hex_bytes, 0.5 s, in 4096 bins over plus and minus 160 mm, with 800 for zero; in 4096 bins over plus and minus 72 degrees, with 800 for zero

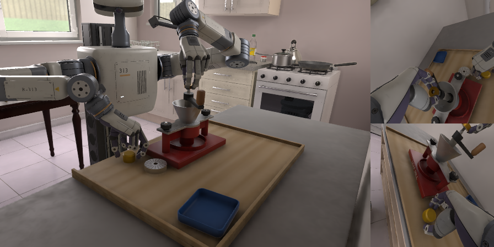R -153 344 689, 0 100 0, 100 0 7, 46, tips 15 16 124, 24 77 125, 6 77 125, -10 40 66, -21 39 60. L 15 152 776, 0 100 0, -33 0 95, 20, tips 15 -30 124, 24 -63 125, 6 -65 125, -10 -42 56, -22 -42 51. Base. Camera 1210, 1 34 94, 100 -3 0

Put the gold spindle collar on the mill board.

8498B74B28047FC8279CC80A85D7F87FA7D47F98017CF7F980080C7F88008008007078BA6BA7FE800838F377FF7C17E48038227F980381C7F1800800800800800800800800800
